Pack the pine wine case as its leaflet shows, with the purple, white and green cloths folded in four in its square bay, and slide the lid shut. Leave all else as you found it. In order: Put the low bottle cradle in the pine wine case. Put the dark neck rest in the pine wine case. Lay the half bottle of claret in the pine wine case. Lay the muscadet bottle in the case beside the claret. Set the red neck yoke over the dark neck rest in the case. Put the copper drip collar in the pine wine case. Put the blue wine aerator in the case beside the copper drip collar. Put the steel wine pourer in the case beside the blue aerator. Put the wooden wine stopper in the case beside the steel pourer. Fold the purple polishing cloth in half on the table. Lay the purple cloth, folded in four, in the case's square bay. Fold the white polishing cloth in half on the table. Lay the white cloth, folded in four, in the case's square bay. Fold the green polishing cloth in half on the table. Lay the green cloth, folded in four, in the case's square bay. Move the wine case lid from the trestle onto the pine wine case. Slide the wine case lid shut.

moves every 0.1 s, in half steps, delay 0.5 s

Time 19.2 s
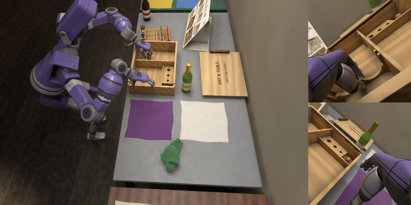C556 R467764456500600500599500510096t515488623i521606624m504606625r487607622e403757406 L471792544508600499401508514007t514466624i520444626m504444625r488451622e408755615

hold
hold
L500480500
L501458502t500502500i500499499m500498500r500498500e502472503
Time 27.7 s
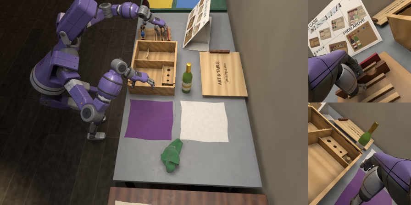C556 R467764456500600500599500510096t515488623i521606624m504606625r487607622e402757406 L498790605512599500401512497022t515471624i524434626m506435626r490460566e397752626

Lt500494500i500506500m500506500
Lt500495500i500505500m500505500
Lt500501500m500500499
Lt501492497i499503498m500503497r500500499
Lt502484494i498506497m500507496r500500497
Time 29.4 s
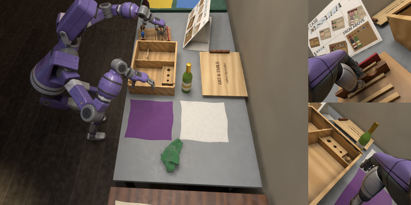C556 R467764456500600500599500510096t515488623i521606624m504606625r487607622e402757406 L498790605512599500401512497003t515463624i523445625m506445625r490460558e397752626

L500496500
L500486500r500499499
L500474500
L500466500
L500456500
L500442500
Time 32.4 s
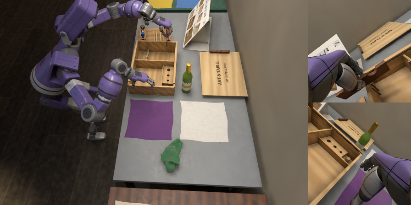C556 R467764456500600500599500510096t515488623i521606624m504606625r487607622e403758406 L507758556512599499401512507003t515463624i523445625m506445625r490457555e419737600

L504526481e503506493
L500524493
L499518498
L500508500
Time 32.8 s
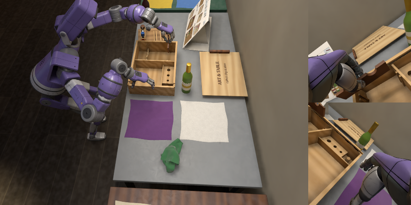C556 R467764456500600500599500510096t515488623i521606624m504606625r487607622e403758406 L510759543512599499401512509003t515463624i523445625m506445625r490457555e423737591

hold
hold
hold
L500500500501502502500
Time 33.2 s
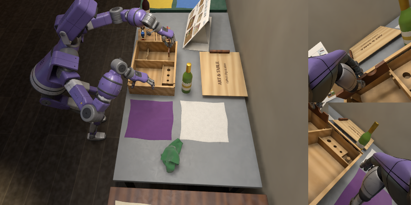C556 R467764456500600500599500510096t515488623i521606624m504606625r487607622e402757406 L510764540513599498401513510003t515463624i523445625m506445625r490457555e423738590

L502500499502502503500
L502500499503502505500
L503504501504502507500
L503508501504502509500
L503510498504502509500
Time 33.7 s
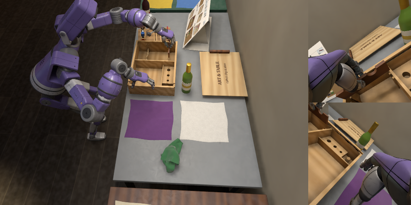C556 R467764456500600500599500510096t515488623i521606624m504606625r487607622e402757406 L510765540512599498401512510003t515463624i523445625m506445625r490457555e423738590

L503514498503502505500
L502520499
L501520502
L499514503
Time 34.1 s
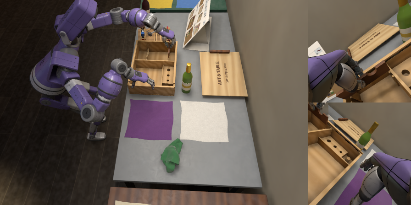C556 R467764456500600500599500510096t515488623i521606624m504606625r487607622e402757406 L510766540507600501401506512003t515463624i523445625m506445625r490457555e424737587

L500508500
L500502500
hold
hold
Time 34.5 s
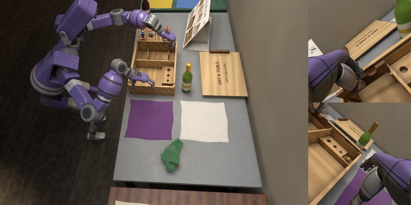C556 R467764456500600500599500510096t515488623i521606624m504606625r487607622e402757406 L511769540504600502401504513003t515463624i523445625m506445625r490457555e425739585

hold
L501502502
hold
L500504500
L500506500
L500508500
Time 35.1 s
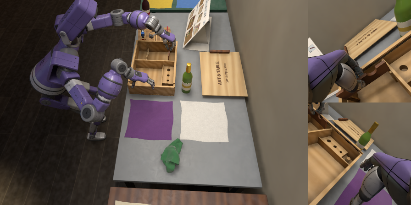C556 R467764456500600500599500510096t515488623i521606624m504606625r487607622e402757406 L511770540504600502401504513003t515463624i523445625m506445625r490457555e425739586

L500508500
L500508500
L500510500
L499510498
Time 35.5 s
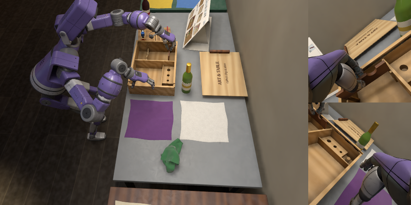C556 R467764456500600500599500510096t515488623i521606624m504606625r487607622e402757406 L511771540505600502401504513003t515463624i523445625m506445625r490457555e425740586

L500506500
L500502500
hold
hold
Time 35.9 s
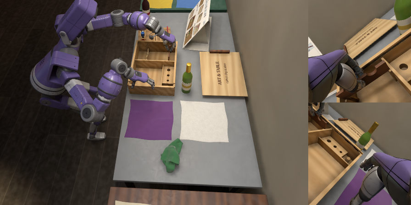C556 R467764456500600500599500510096t515488623i521606624m504606625r487607622e402757406 L511773540504600502401504513003t515463624i523445625m506445625r490457555e425741586

L500504500
L500508500
L500514500
L500518500499500498500
L498520501499500496500
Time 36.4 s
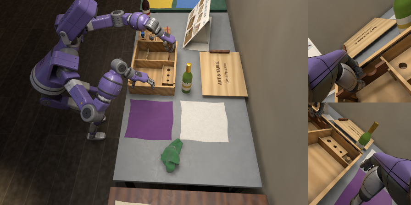C556 R467764456500600500599500510096t515488623i521606624m504606625r487607622e402757406 L511774540504600502401504513003t515463624i523445625m506445625r490457555e425742586

L498518501499500491500
L498512501499500488500
L497510499498500489500
L497510499498500489500
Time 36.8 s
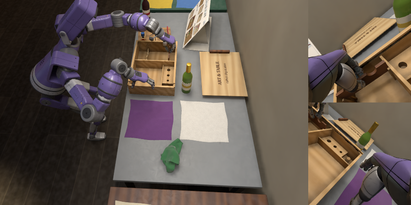C556 R467764456500600500599500510096t515488623i521606624m504606625r487607622e402757406 L511776540505600502401504513003t515463624i523445625m506445625r490457555e425743587

L498510501499500488500
L498512501499502488500e492506520
L497512499498502489500t501480492i499509497e494508516
L498510501498500489500
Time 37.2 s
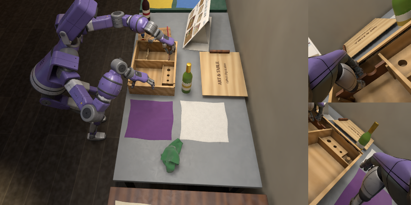C556 R467764456500600500599500510096t515488623i521606624m504606625r487607622e402757406 L511780540512599501402512513003t515463624i523445625m506445625r490457555e423747591

L500512500498500489500
L500516500499500491500
L500522500500500493500
L500524500
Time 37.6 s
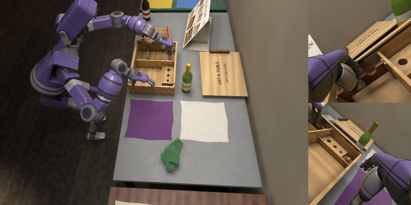C556 R467764456500600500599500510096t515488623i521606624m504606625r487607622e402757406 L511782540520598500403520513003t515463624i523445625m506445625r490457555e421749595

L500522500
L500516500
L502512499
L502508499
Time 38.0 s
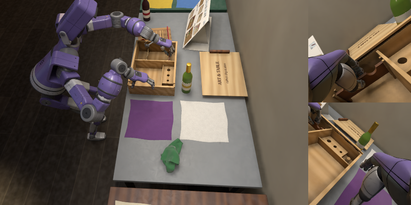C556 R467764456500600500599500510096t515488623i521606624m504606625r487607622e402757406 L510785540526596499404526513003t515462624i525445626m506445626r490457555e420752597

hold
hold
L500500500t501486495i498507497m499508496
Lt500495499i499503499m500503499
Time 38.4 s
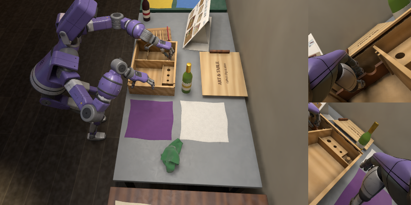C556 R467764456500600500599500510096t515488623i521606624m504606625r487607622e402757406 L510789540527596499405527513003t515462624i525445626m506445626r490457555e420755597

Lt500501500i500499500m500499500
Lt500501500i500499500m500499500
Lt500501500i500498500m500498500
Lt500502500i500498500m500498500
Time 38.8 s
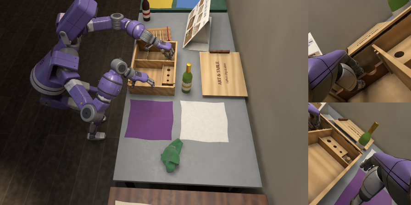C556 R467764456500600500599500510096t515488623i521606624m504606625r487607622e402757406 L510790540527596499405527513003t515462624i525444626m506445626r490457555e420755597

L498500501t500503500i500496500m500496500
hold
L500492500t500501500i500497500m500497500r500502504
L499480498i499499500r500501505
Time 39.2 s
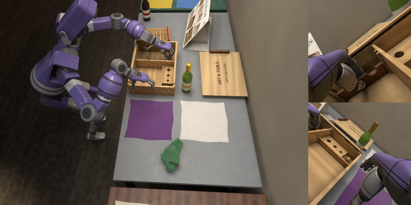C556 R467764456500600500599500510096t515488623i521606624m504606625r487607622e402757406 L510790540528596499405527513007t515465624i525443626m506443626r490457555e420755597

L496468501m500499499r500500507
L494460502t500501500i499499500m500499499r500501506
L490448507r500501505e497468514
L484440508t500502500m500498500
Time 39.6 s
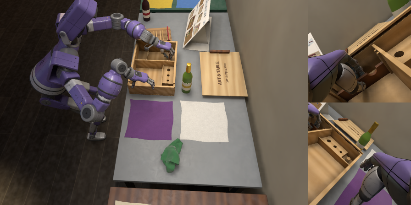C556 R467764456500600500599500510096t515488623i521606624m504606625r487607622e402757406 L510789541528596499405527513014t515467624i525439626m506439626r490458556e420755597

L482436509t500502500i500499500r500500502
L481436508t500502500i500499500
L484444508m500499500
L487454506i500499500
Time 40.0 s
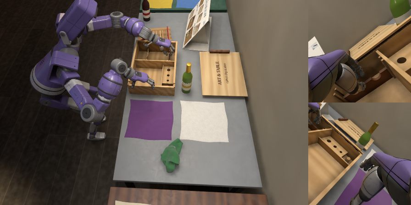C556 R467764456500600500599500510096t515488623i521606624m504606625r487607622e402757406 L509780541528596499405528513015t515468624i524438626m506438625r490459564e420750599

L491466504
L493474504
L497488502
L498496501
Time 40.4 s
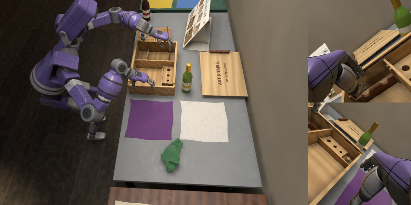C556 R467764456500600500599500510096t515488623i521606624m504606625r487607622e402757406 L505766543528596499405528513019t515470624i524437626m506436625r490459566e419744602

hold
hold
hold
Lt500504501i500494501m500498501r500501501
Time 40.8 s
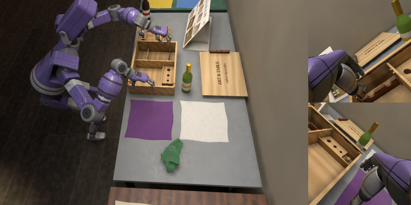C556 R467764456500600500599500510096t515488623i521606624m504606625r487607622e402757406 L503761544528596499405527513019t515470624i524436626m506436625r490459566e418741602

Lt500516502i500482502m500488502r500502511
Lt500530502i499468501m499475503r499494535
Lt500536498i497467498m498466500r497460553
Lt501528496i497476496m498473499r498433543
Lm498481497
Lt500506498m499491498r500471501
Lr500490498
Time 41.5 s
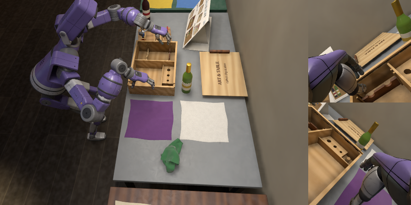C556 R467764456500600500599500510096t515488623i521606624m504606625r487607622e402757406 L503761544528596499405527513037t515479626i524425628m506429627r490462572e418741602

hold
hold
hold
L495498511504500499500r500499500
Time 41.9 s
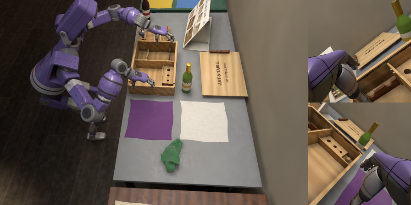C556 R467764456500600500599500510096t515488623i521606624m504606625r487607622e402757406 L503761544528596499405527513096t515511623i521395625m504397626r488399623e418741602

L487494523509500499500e491486516
L479492538516502499500
L472490548522502497500r500501500
L466490561527502497500
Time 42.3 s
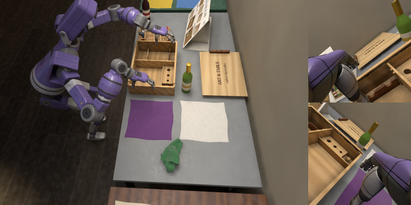C556 R467764456500600500599500510096t515488623i521606624m504606625r487607622e402757406 L503761544528596499405527513096t515512623i521395624m504394625r488394622e418741602

L461486572531502496500
L456486578534500497500t500499500e462478547
L454488579534500497500m500501500
L456486578534502497500
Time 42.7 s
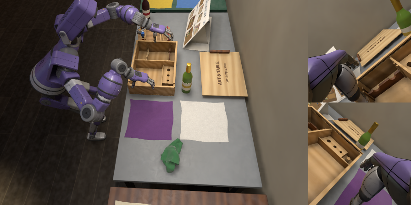C556 R467764456500600500599500510096t515488623i521606624m504606625r487607622e402757406 L498759553530595512405527518096t515512623i521395624m504394625r488393622e415739608

L457486577534502497500i500501500
L457488577534502497500
L459488575534502497500t500500501r500501500
L457488577534500497500e448494537
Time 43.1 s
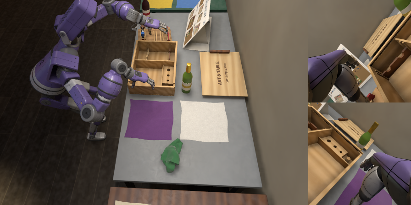C556 R467764456500600500599500510096t515488623i521606624m504606625r487607622e402757406 L489756571533588535407525525096t515511623i521395624m504394625r488394622e406735618

L458490578534500497500t500499501i500501501m500501500r500501500e440494540
L458494581534502497500i500500501
L459498580534502497500
L463504582534500497500
